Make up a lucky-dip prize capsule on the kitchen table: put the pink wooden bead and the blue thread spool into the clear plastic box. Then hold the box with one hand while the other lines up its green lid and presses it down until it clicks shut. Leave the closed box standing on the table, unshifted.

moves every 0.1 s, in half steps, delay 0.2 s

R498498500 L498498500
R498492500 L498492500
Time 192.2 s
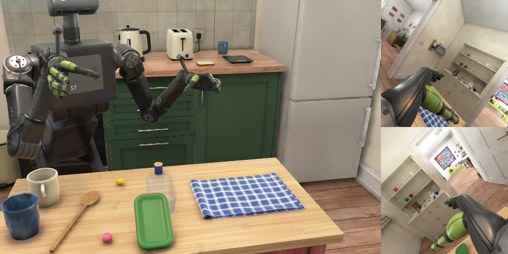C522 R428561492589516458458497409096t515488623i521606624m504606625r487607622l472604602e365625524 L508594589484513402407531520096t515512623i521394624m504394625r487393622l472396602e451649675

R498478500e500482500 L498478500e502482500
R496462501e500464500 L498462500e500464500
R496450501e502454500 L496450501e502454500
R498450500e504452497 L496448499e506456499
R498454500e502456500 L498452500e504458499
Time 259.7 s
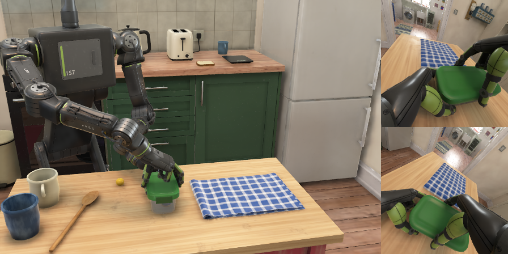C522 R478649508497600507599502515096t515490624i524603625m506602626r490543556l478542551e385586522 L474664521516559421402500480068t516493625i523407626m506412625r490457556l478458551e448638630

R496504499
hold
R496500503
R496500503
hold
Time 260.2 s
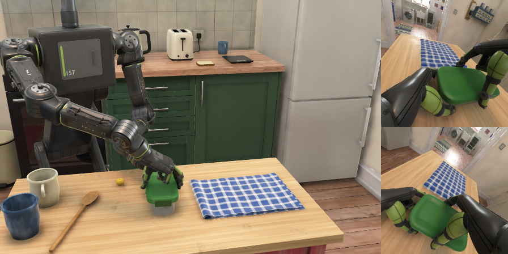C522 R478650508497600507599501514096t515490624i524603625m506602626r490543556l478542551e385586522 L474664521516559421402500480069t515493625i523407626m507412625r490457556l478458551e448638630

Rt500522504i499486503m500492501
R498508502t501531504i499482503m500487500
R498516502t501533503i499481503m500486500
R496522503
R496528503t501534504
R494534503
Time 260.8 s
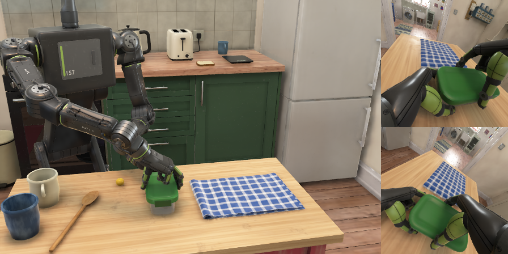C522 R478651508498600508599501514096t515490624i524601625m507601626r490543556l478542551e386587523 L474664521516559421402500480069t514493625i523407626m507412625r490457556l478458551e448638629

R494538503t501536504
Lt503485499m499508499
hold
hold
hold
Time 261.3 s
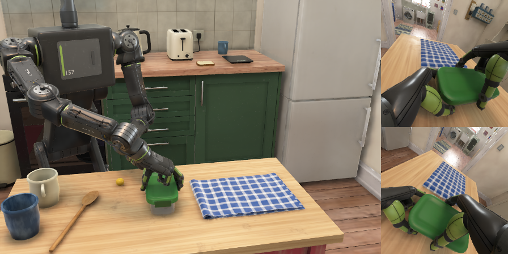C522 R478652508499600508599500514096t516488623i525600625m507599625r490543556l478542551e387588524 L474664521516559421402501480068t514493625i523407626m506411625r490457556l478458551e448638629

hold
R492534503
R492522503
R494510503
R494510503
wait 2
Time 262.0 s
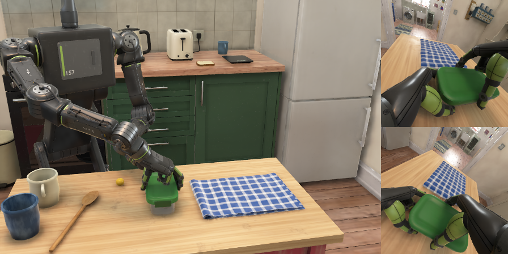C522 R478651508498600508599501514096t516490624i524601625m507600626r490543556l478542551e386587523 L474664521516559421402501480069t514493625i523407626m506412624r490457556l478458551e448638629

R496506503
R496500503
R496494503
R496492503
R497492505t501534504i499481503
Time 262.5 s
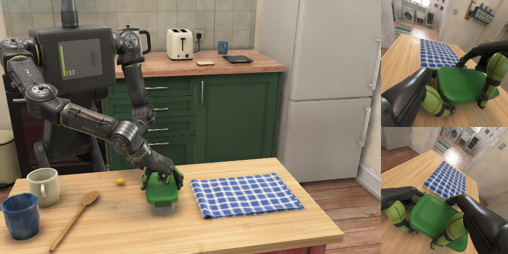C522 R478651507497600507599502514095t515491624i524602625m506601626r490543556l478542551e386587522 L474664521516559421402501480069t515493625i523407626m506412624r490457556l478458551e448638629

hold
hold
hold
R498500502
R498504502t501525504i499486503m500490501 Lt502488500i499506500m500506499
Rt500508502i500495501m500497500 Lt501496500i500502500m500502500
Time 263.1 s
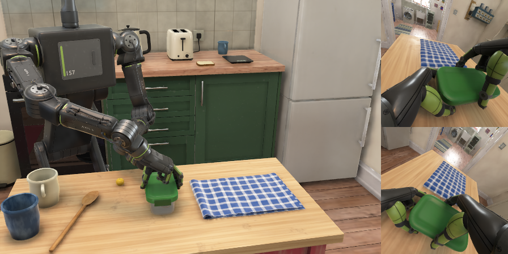C522 R477650508497600507599502514096t515491624i524602625m506601626r490543556l478542551e385587522 L474664521516559421402501481068t515493625i524407626m506412624r490457556l478458551e448638630

Rt500499500i500501500m500501500 Lt500501500i500499500m500499500
R498500502t500497499i500503500m500503500 Lt500503500i500496500m500497500
Lt500504500i500497500m500494500
Ri500501500m500502500 Lt501515499i500490499m500480500r500502504l501502502
Lt501515498m500482501r500501503l500501503
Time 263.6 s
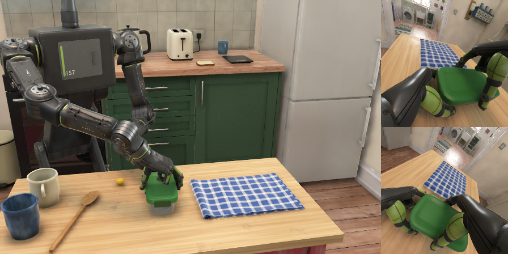C522 R477651508497600507599502514096t515488623i524606624m506604626r490543556l478542551e385587522 L474664521516559421402500480074t514496625i523405626m506410624r490457556l478458551e448638630

Rt501500500 Lm500489500r500502507l501502506
Lt500504499i500497499m500499500r500500504l500501505
Lr500501503l500501502
Lr500500502l500500502
Lr500500502l500500503
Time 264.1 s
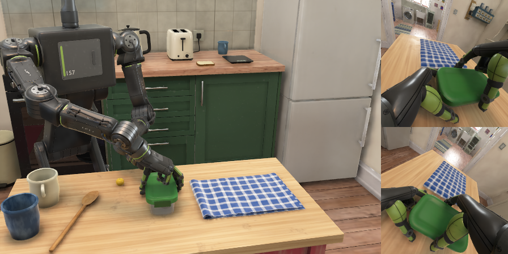C522 R477651508497600508599502514096t515487623i524606624m506605626r490543556l478542551e385587522 L474664521516559420402500481096t515512623i524395624m506393625r490459562l479461557e448638630

Ri500499500 Lr500500502
Lr500500502l501500503
hold
Lr500501501
hold
Rt499500500i500501500m500501500r500499502l500499503
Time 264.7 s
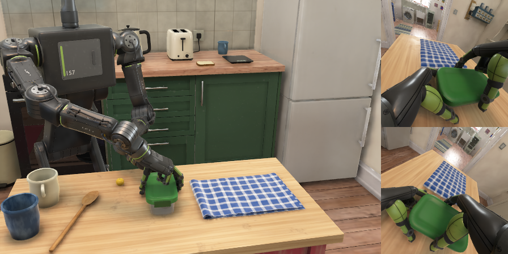C522 R477651508497600507599502514096t516487623i524606624m506605626r490543556l478541551e385587522 L474664521516559421402500481096t515512623i524394624m506394625r490460566l479461561e448638629

Rr500498506
Rr500498504l501498506
Rt500501500r500499503
Rr500500502l501499504 Ll499500500
Rr500500502l500500502
Rr500500502l500500501 Ll500500499
R498494502t500502501r500500502 L499498504500500500500
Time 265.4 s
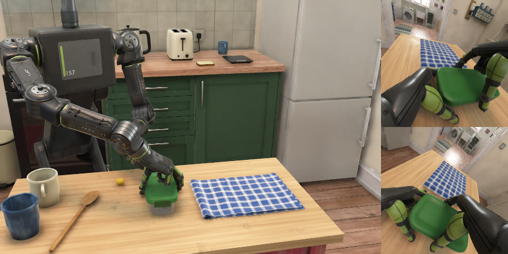C522 R477651508497600507599502514096t515486622i524607624m506606626r490541562l479539558e385587522 L474664521516559421402500481096t515512623i524394624m506394625r490460566l479461560e448638629

R498476502e497486492 L497496521
R496456503e489474484 L495490541
R487432508r500499501e475460470 L490478562e511508557
R478418514t500499500r500499501l500500501e462452464 L488466575e513506567
R468416517r500500502 L489452567e509502557
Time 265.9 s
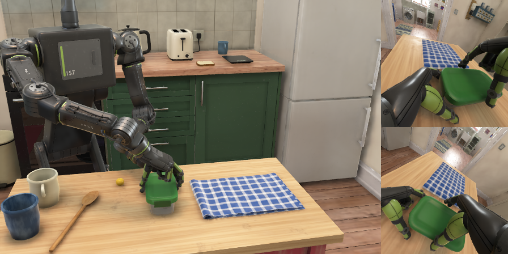C522 R477645508497600507599502514096t515488623i524606624m506606626r490541564l479539558e382582518 L473663527516559421402500480096t515512623i524394624m506394625r490460566l479461560e449639637

R465426520 L492442550e508500537
R470444517r500500501 L495448533e508500521
R478462512 L497464521e504500512
R487480508 L498480511e501500504
L499492504
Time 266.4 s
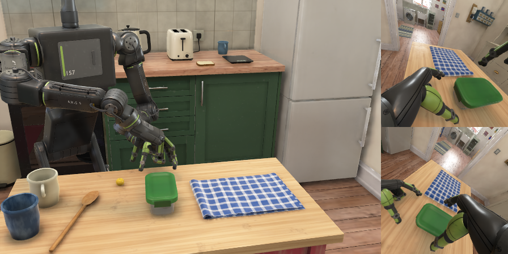C522 R469626512497600507599502514096t515488623i524606624m506606626r490540566l478539559e371571511 L471651541516559421402500481096t515512623i524394624m506394625r490460566l479461560e451640647

hold
hold
hold
hold
hold
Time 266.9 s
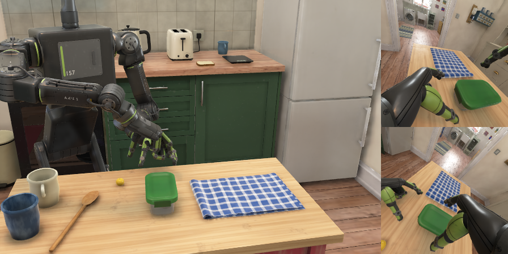C522 R469625513497600507599502514096t515487623i524606624m506606626r490540566l478539559e371571510 L471649542516559421402500481096t515512623i524394624m506394625r490460566l479461560e451640648

hold
hold
hold
hold
hold
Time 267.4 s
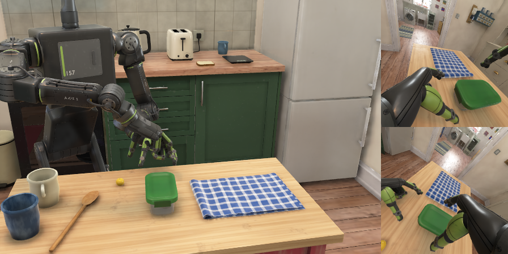C522 R469625513497600507599502514096t515487623i524606624m506606626r490540566l478539559e371571510 L471649542516559421402500481096t515512623i524394624m506394625r490460566l479461560e451640648

done
